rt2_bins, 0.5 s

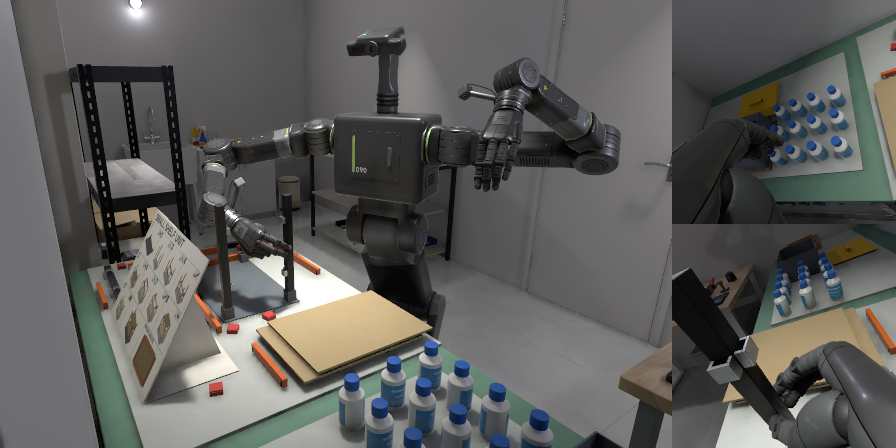R 333 -137 173, -64 56 -53, 67 74 -2, 13, tips 13 37 123, 24 66 126, 5 65 125, -10 40 58, -21 38 54. L 298 370 406, 0 0 -100, -100 0 0, 96, tips 15 12 123, 21 -106 124, 4 -106 125, -13 -107 122, -28 -104 102. Base. Camera 1245 567 598, -82 -49 -30, -51 86 0

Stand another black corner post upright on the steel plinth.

0 128 128 127 128 128 128 234 126 118 132 129 136 130 128 131 129 128 128 128 128 128 128 128 128 128 128 128 128 0 128 128 128 128 128 128 128 128 128 128 128 128 128 128 128 128 128 128
